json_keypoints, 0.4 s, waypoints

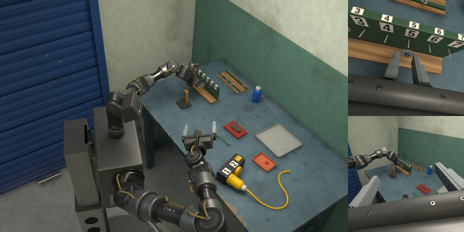R 401 -19 448, 34 94 -7, 90 -30 30, 110. L 621 682 87, 65 25 -72, 36 -93 0, 24. Base. Camera 43 -1031 1531, 17 70 -69, 98 -21 3
{"right": {"points": [360.3, -131.8, 456.8, 342.0, 0.4, 428.5, 459.5, -38.7, 468.1]}, "left": {"points": [543.4, 652.1, 174.1, 628.8, 661.0, 87.5, 613.1, 702.2, 87.5]}, "base": [0.0, 0.0, 0.000]}

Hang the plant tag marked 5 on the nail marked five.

{"right": {"points": [360.1, -131.8, 456.9, 341.8, 0.4, 428.5, 459.3, -38.8, 468.2]}, "left": {"points": [550.8, 655.4, 170.2, 635.6, 666.2, 83.5, 621.2, 703.8, 83.5]}}
